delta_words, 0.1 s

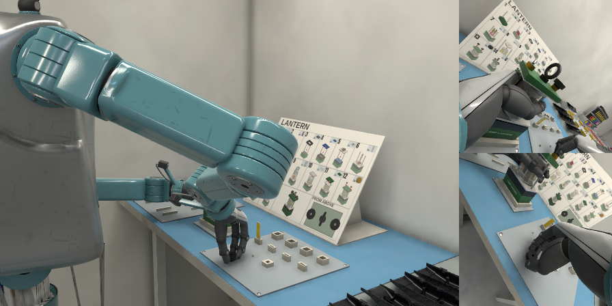R 6 440 946, 0 100 0, 59 0 81, 18, tips 14 30 124, 24 63 125, 7 63 125. L -6 353 1124, 60 1 -80, -80 2 -60, 9, tips 20 -38 122, 24 -69 124, 6 -55 123. Base. Camera 455, 0 21 98, 100 -1 0

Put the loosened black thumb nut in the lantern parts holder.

R right 1 down 1 away 1 tipaway 0 open 2t500499500i500502500m500502500 L left 3 down 12 tipnear 1 tipleft 1 close 9t498476490i498508499m499511494
